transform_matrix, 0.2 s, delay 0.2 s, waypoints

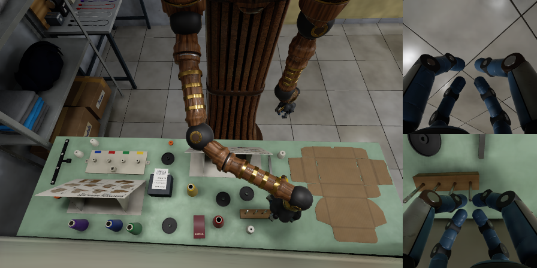R 682 181 924, 0 -1 -100, 70 72 -1, 20, tips 0 -20 178, 20 0 179, 0 20 179, -20 0 179. L -178 443 425, 0 0 -100, 0 -100 0, 30, tips 0 24 178, 25 0 179, 0 -25 179, -25 0 179. Base. Camera 845 -108 1975, -46 -7 -89, -6 100 -5
right matrix: -0.716 0.698 -0.002 0.682 0.698 0.716 -0.006 0.181 -0.003 -0.006 -1.000 0.924; gripper: 0.020; thumb: 0.000 -0.020 0.178; index: 0.020 0.000 0.179; middle: 0.000 0.020 0.179; ring: -0.020 0.000 0.179
left matrix: 1.000 0.000 -0.002 -0.178 0.000 -1.000 -0.002 0.443 -0.002 0.002 -1.000 0.425; gripper: 0.030; thumb: 0.000 0.024 0.178; index: 0.025 0.000 0.179; middle: 0.000 -0.025 0.179; ring: -0.025 0.000 0.179
base: 0.000 0.000 0.000

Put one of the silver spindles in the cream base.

right matrix: -0.716 0.698 0.004 0.683 0.698 0.716 -0.002 0.182 -0.004 0.001 -1.000 0.884; middle: 0.000 0.020 0.178
left matrix: 1.000 0.000 -0.001 -0.177 0.000 -1.000 -0.001 0.442 -0.001 0.001 -1.000 0.425; thumb: 0.000 0.025 0.178
